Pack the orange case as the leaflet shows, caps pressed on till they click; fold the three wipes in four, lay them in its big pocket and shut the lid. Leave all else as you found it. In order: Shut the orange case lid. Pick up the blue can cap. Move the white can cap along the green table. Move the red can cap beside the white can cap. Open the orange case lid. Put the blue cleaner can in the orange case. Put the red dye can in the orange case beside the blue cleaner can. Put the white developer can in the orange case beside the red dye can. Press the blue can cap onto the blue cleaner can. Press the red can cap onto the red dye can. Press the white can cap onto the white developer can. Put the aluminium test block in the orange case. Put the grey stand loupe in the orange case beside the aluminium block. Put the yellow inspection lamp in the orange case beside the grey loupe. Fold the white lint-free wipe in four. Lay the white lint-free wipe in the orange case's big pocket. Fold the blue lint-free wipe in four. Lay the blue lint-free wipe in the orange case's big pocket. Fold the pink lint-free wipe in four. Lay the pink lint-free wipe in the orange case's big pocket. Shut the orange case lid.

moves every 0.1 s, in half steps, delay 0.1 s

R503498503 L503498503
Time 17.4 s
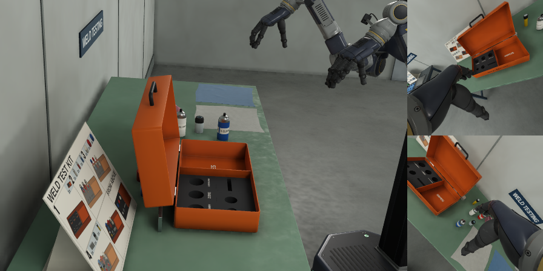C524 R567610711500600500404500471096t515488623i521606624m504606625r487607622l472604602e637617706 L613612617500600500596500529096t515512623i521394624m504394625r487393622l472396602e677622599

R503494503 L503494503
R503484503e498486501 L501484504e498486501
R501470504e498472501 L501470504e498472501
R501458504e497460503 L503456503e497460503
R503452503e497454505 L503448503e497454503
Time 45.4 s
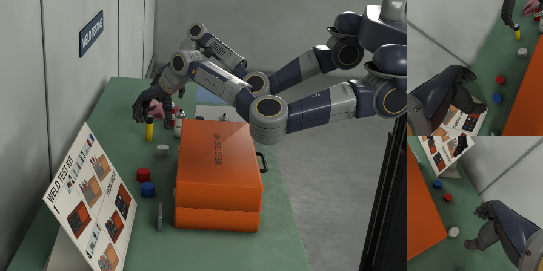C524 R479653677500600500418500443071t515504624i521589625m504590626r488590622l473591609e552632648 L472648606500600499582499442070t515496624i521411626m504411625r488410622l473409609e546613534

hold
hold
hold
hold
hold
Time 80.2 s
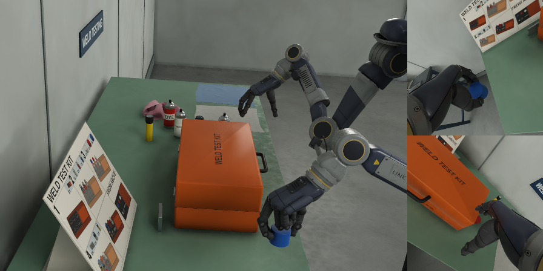C524 R560662670500600500401500488096t515488623i521606624m504606625r487607621l472604602e608657622 L553657482500600500598500518037t515480625i524428625m507428625r490457556l478458551e647636468

hold
hold
hold
hold
hold
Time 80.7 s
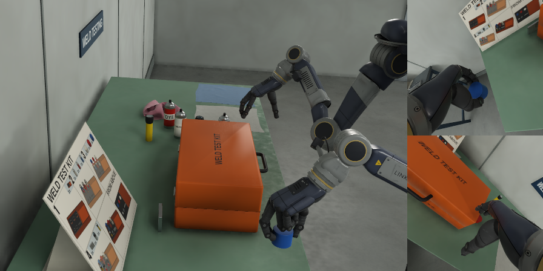C524 R560663670501600500401501488096t515488623i521606624m504606625r487607621l472604602e609657621 L553658483500600500598500518037t515480625i524428625m507428625r490457556l478458551e649636467

hold
hold
R500502503
hold
hold
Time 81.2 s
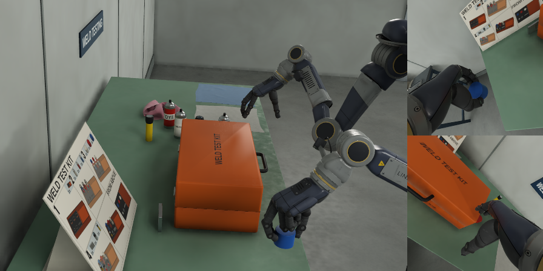C524 R560662669500600500401500488096t515488623i521606624m504606625r487607621l472604602e609657621 L554658482500600500598500518037t515480625i524428625m507428625r490457556l478458551e649636467

Re514512517
Re524522532
Re525522534
R501500502t500501500i500499500m500498500r500498500l500499501e524518529
R505500493500500503500t500510501i500490501m500490500r500489500l500493504e529518520
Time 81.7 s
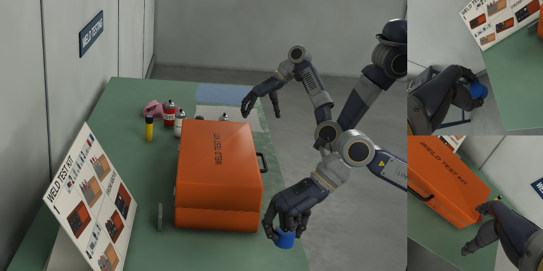C524 R561662670500600500401500488096t515488623i521606624m504606625r487607621l472604602e613661626 L554658482500600500598500518037t515480625i524428625m507428625r490457556l478458551e649636467

R509500482499502508500t500513501i500487501m500488500r500487500l500492504e538522505
R513500469499502514500t500515501i500486500m500488500r500488500l500492504e553526492
R515502456498502517500t500513500i500488500m500488500r500488500l500491504e571528485
R518502453498502520500t500513500i500488500m500488500r500487500l500492503
R520502452498502520500t500513500i500487500m500488500r500488500l500489502
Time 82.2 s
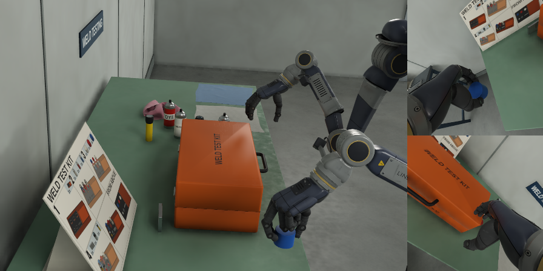C524 R562663663491600500401491490071t515504624i521589625m504591625r487591621l472594607e626667627 L554657482500600500598500518037t515480625i524428625m507428625r490457556l478458551e649636467

R518502453497502518500t500512500i500488500m500488500r500488500l500487501
R520502455497502518500t500501500i500499500m500496500r500495500l500491500
R520504455498502520500t500505500i500498500m500499500r500495500l500493499
R518502453497502521500t500502500i500497500m500496500r500496500l500498500
R517502452497502521500l500497500
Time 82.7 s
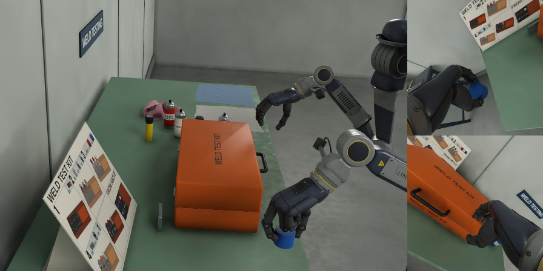C524 R566663650474596499404474492047t515516624i521577625m504578625r488576621l472578609e658671635 L554658482500600500598500518037t515480625i524428625m507428625r490457556l478458551e649636467

R517504452498502520500t500503500r500498500
R516508453498502520500t500506500i500497500m500499500
R513510453498504520500t499500500i500499500m500499500
R510512453498504520500t500501500
R507514452498502520500t500499500i500501500
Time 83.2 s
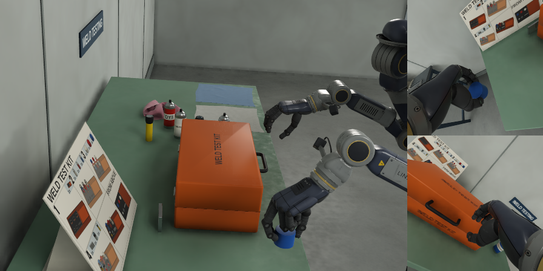C524 R570665636457590499410457495035t515522624i521571625m504573625r488573621l472575609e685662650 L554657482500600500598500518037t515480625i524428625m507428625r490457556l478458551e649636467

R503520453497502518500
R500522456497504518500
R500524456500504518500
R499524454500502518500
R498524457500502516500
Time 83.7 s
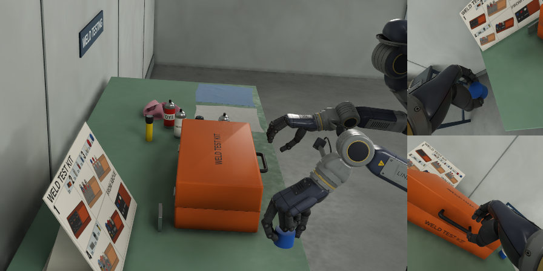C524 R570670623441581499419441499036t515521624i521572625m504573625r488573621l472575609e696657643 L554657482500600500598500518037t515480625i524428625m507428625r490457556l478458551e649636467

R499522464500502513500
R498516473499500511500
R500510482499500508500
R502506490 Lt502485497m499505499
R502502499498500501500
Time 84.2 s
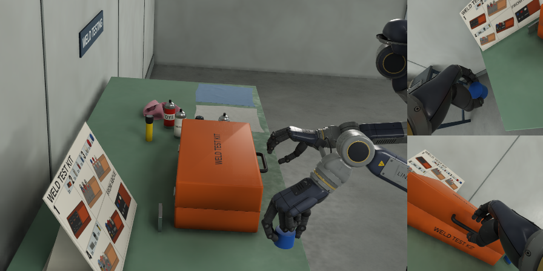C524 R568674614432574500426432500036t515521624i521572625m504573625r488573621l472575609e699653622 L554658482500600500598500518037t515480625i524428625m507428625r490457556l478458551e649636467

hold
hold
hold
hold
R497504500t500501500i500499500m500499500r500496500l500496500
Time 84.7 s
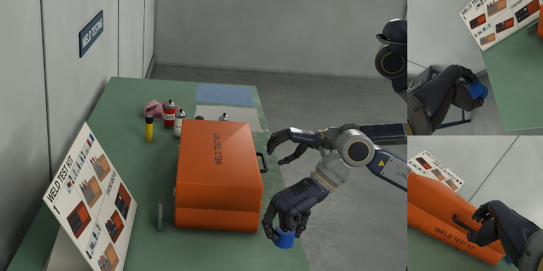C524 R568675613432573500427432500036t515521624i521572625m504573625r488573621l472575609e699653620 L554658482500600500598500518037t515480625i524428625m506428625r490457556l478458551e649636467

R491508502t500506499i500497500 Lt500486497m500506499
R487514503t500503500m500497500r500497500l500498500
R484518503t500506499m500499500l500499500
R483518501t501512497i500494498m500496499
R484516503t500501500i500499500m499500500
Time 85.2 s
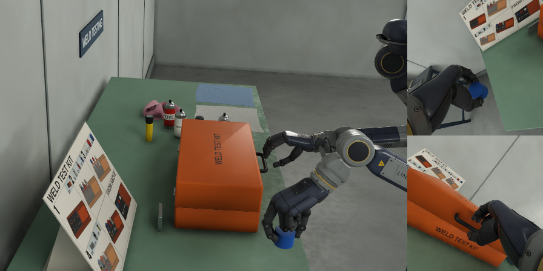C524 R565678613432573500427432500029t515526624i521569625m504570625r488569621l472572609e696655620 L554657482500600500598500518037t515479624i524428625m506428626r490457556l478458551e649636467

R484516503t500505499i500496499m500498499
R486514502t499493502i500502501m500500501
R491510502
R496506501
hold
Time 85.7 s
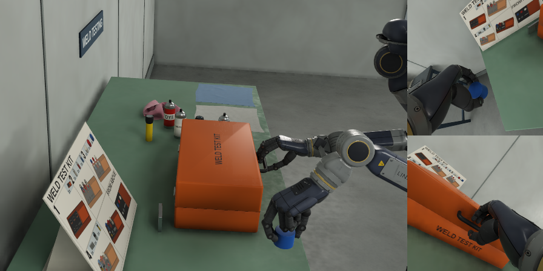C524 R560682613432573500427432500028t515526624i521568625m504569626r488569621l472571609e692658619 L554658482500600500598500518037t515479624i524428625m506428626r490457556l478458551e649636467

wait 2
Rt500505500i500496500m500494500r500495500l501495500
hold
Rt500505500i500495500m500494500r500495500l500495500
Rt500505500i500495500m500494500r500495500l500495500
Ri500495500m500494500r500495500l500495500
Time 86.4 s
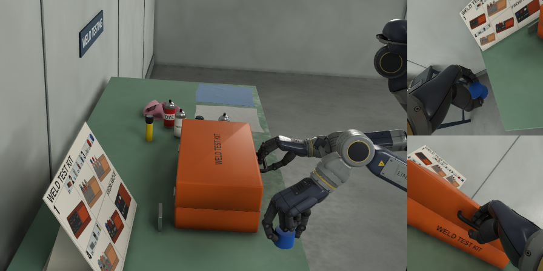C524 R560682613432573500427432500019t515530624i521564625m504563626r488564621l473567609e692658619 L554658482500600500598500518037t515479624i524428625m506428626r490457556l478458551e649636467

Rt500504500i500495500m500494500r500495500l500494500
Rt500505500i500495500m500494499r500495500l500494500
Rt500505500i500495500m500499499r500497500l500494500
Rt500501500i500498500m500498499r500499500l500494500
Rt501508497i500496498m500496498r500498499
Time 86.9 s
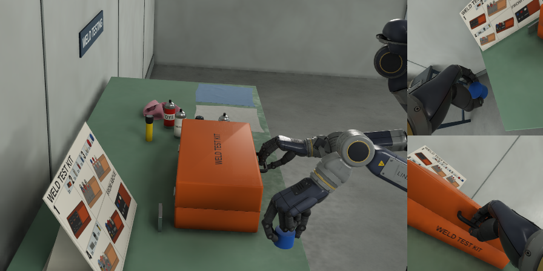C524 R560682613432573500427432500008t515535625i521558626m504558626r487559622l472558610e691658619 L554658482500600500598500518037t515479624i524428625m506428626r490457556l478458551e649636467

Rt502516494i499492497m500493498r500497499
Rt503521491i499489495m500492496r501496498
R503500503
Ri500489496m501491497l500499500
Rt502519493m501492497
Rr500497499l501498499
hold
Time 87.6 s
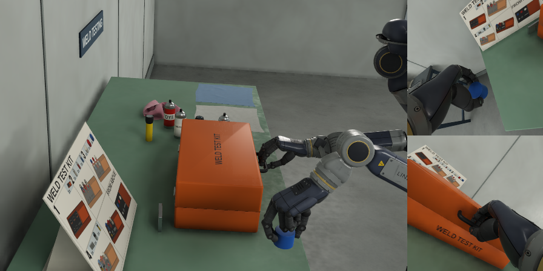C524 R560682613432573500427432500005t515537624i522557625m504557626r488559621l472554610e691658619 L554658482500600500598500518037t515479624i524428625m506428626r490457556l478458551e649636467

R503492503
R500482503499500498500
R497464503500500497500e489518556
R494450502500500497500e478522568
R490446503499502496500
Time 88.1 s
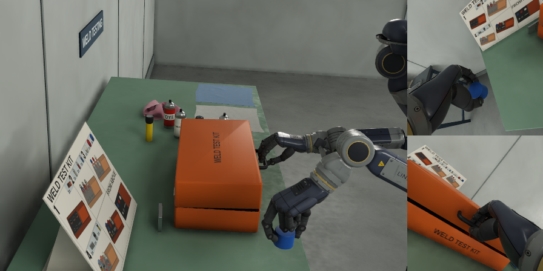C524 R559678613434575500425434499005t515537624i522556625m504556626r488558621l473552609e690660625 L554658482500600500598500518037t515479624i524428625m506428626r490457556l478458551e649636467

R487446503499502496500
R486446502499500496500
R484448503501500494500
R483450501499500493500
R481450503
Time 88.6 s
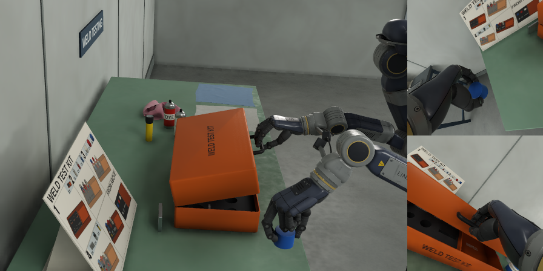C524 R555665613438578500422438500004t515537624i522556625m504556626r488558621l473553609e679666636 L554658482500600500598500518037t515479624i524428625m506428626r490457556l478458551e649636467

R481448503499500496500
R478450502499500496500
R476450502499500496500
R476452502499500496500
R473454502499500496500
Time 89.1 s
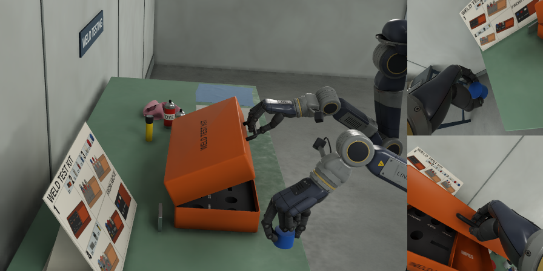C524 R548652613442582500418442499004t515537624i522556625m504556626r488558621l473553609e661671637 L554658482500600500598500518037t515479624i524428625m506428626r490457556l478458551e649636467

R473456502499502496500
R471456503499502496500
R470456501499500496500 Lt500486497m500507498
R467456501499500496500
R467458501499500496500m500494497l502498499
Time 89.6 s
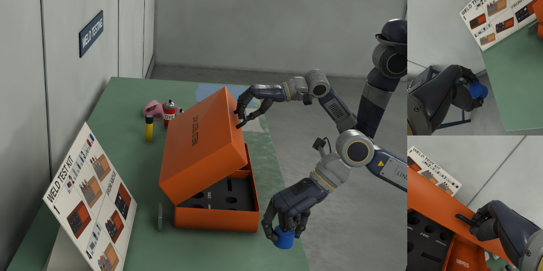C524 R539642613447585500415447499003t515538624i522556625m504556626r488558621l473554609e638670638 L553658482500600500598500518037t514479624i524428625m506428626r490457556l478458551e649636467

R466460503499502496500
R464462501499502496500
R463462502499500496500
R460464502499500496500
R460464502499502496500
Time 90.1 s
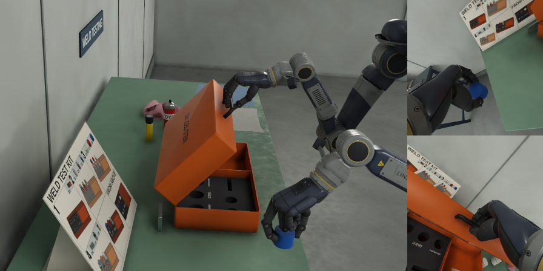C524 R526633613453588500412453499002t515538624i522556625m504555626r488558621l474554609e615662638 L554658482500600500598500518037t514479624i524428625m506428626r490457556l478458551e650636467

R460466502499502496500
R457468502
R457470502499502498500
R457472502499502496500
R456474503
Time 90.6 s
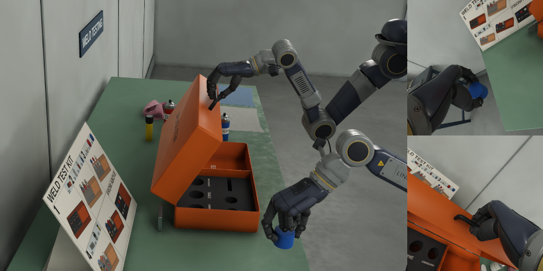C524 R515628613458591500409458499002t515538624i522555625m504555626r488558621l474554609e604655638 L554658482500600500598500518037t514479624i524428625m506428626r490457556l478458551e650636467

R454474501499500498500
R453476503497500497500
R452478501500502497500
R453480503500502497500
R453482503499502498500t501517494m500496498r500497499l500498499
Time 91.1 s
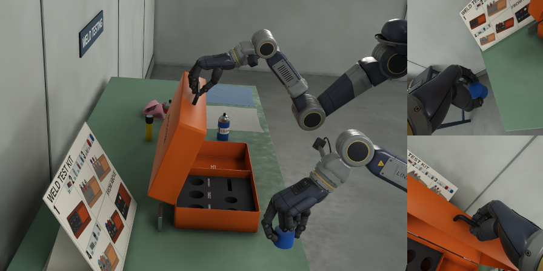C524 R502625613463593501407463499001t515539624i522555625m504554625r488558621l474554609e594645637 L553658482500600500598500518037t514479624i524428625m506428626r490457556l478458551e650636467

R452484501499502498500
R450486502499502498500
R450488502499500498500
R453490503499500498500
R453492503499502498500
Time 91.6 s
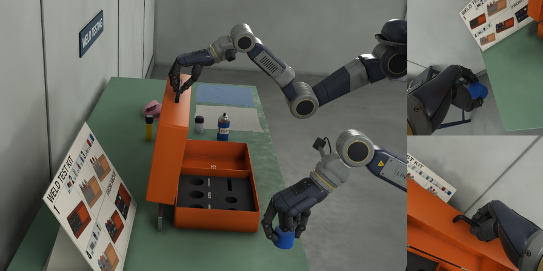C524 R488624613468595500405468499000t515539624i522555625m504554625r487558621l473555609e587634635 L554658482500600500598500518037t514479624i524428625m506428626r490457556l478458551e650636467

R453494503499502496500
R453496503499502496500
R457498502499502498500
R463498502499500498500 Lt502486497
R470496501
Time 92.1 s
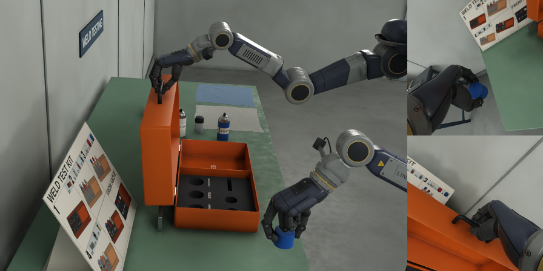C524 R475626613473596500404473500000t515539624i522554625m504553625r487557621l473555609e581622633 L554658482500600500598500518037t514479624i524428625m506428626r490457556l478458551e650636467

R478494502500502500500
R488492502
hold
hold
hold
R504490502t501509497i499496499m500499499l500499500
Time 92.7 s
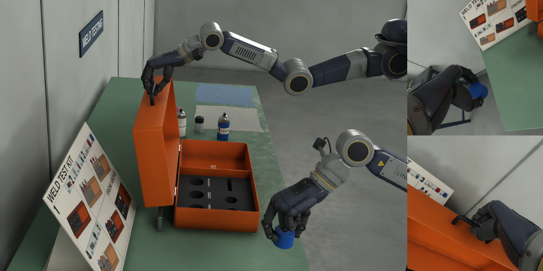C524 R470627613475597500403475500000t515539624i522554625m504553625r487557621l473555609e579615631 L554658482500600500598500518037t515480624i524428625m506428626r490457556l478458551e650636467

Rt499500500i500499500m500501500r500500501l500500501
Rt500499500i500502500m500502500r500502500l500502500
R505494503500500500500t500498500i500503500m500502500r500503500l500503500
Rt501499499i500504499m500503499r500505499l500505499
Rt501495499i500508500m500509500r500508500l500509500
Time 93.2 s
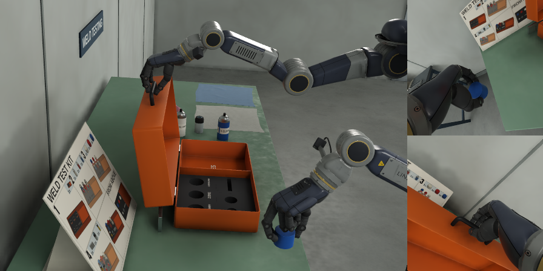C524 R470626613473596500404473500009t514533625i521557625m504557626r487560621l473557609e579614631 L554658482500600500598500518037t515480624i524428625m506428626r490457556l478458551e650636467

R505502503t501486499i500515500m500513499r500510500l499513501
Rm500516499r500510500l500511501
Rt500492500i500508500m500509499l499510500
Rm500503500
hold
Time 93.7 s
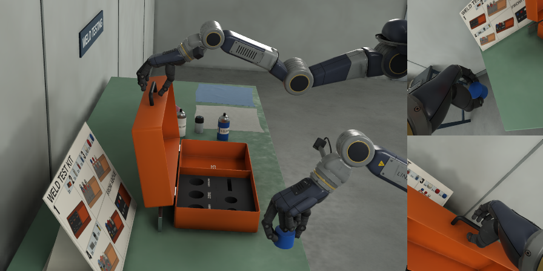C524 R470626613474597500403474500037t515521624i521572625m504573625r487572621l473572609e579614631 L554658482500600500598500518037t515480624i524428625m506428626r490457556l478458551e650636467

hold
Rl500501500
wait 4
R505498503 Lt500487497m500507497
hold
hold
hold
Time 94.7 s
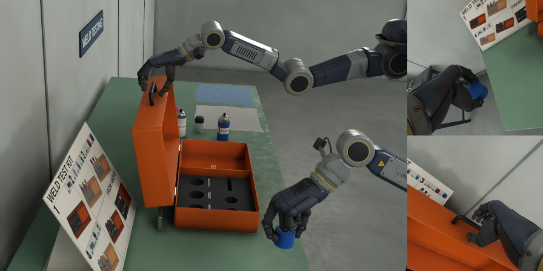C524 R470626613474597500403474500036t515521624i522572625m504572625r487573621l472575609e579615631 L554658482500600500598500518037t515480624i523428625m506428625r490457556l478458551e650636467

R508478504t500495500i499505500m500505500r500505500l500505500
R517454504t500487500i499513500m500514500r500514500l500514500
R530436508t500479500i500521500m500521500r500517501l500517499
R546434514500500497500m500517500r500517500l500513498
R561454527501500494500
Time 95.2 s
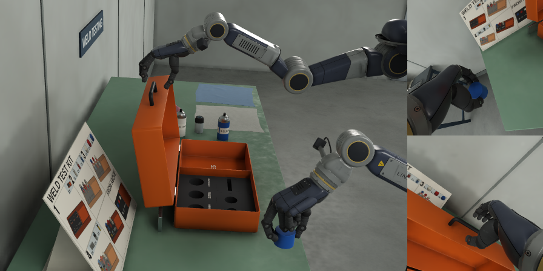C524 R473618614474597500403474500060t515510624i521584625m504585625r487584622l472588609e579613632 L554658482500600500598500518037t514480624i523428625m506428625r490457556l478458551e650636467

R573478538499500493500i500503500l500504498
R581496544499500493500
R582502546501500492500l500502499
R579510548500500490500
R578516550500500490500e518538534
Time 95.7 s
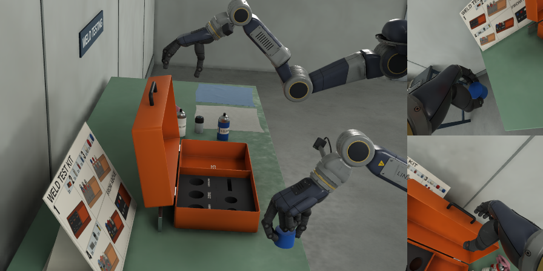C524 R492612623478598500402478500080t515499624i521594625m504594625r487594621l473593608e581623638 L554657482500600500598500518037t514480624i523428625m506428625r490457556l478458551e650636467

R572526552500498490500
R564536556500498490500
R559544558501500489500
R557546559501500489500
R556546558500500490500
